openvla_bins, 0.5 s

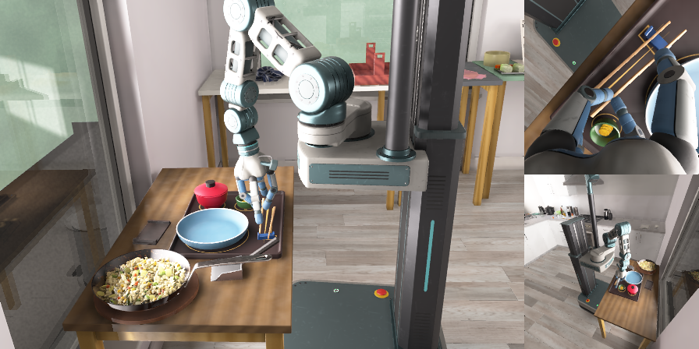R 0 87 1428, 22 92 32, -97 18 15, 1, tips 0 -9 158, 98 0 155, 0 11 158, -98 0 156. Base. Camera 693, -4 -92 -40

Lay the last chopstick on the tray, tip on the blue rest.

130 140 134 128 128 128 0 128 128 128 128 128 128 128 128 128 128 128 128 128 128 128
